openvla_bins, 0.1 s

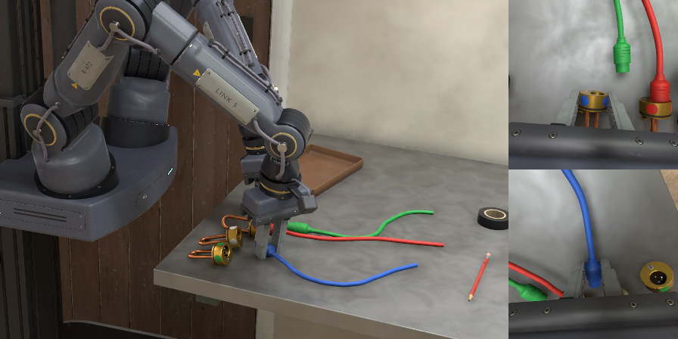R 24 136 1461, -13 86 50, -82 19 -53, 20. L 42 78 1597, 20 94 27, -43 33 -84, 37. Camera 1527, 4 -92 -39

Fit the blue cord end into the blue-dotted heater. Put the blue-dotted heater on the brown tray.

128 121 125 133 131 122 0 128 121 124 122 128 133 1
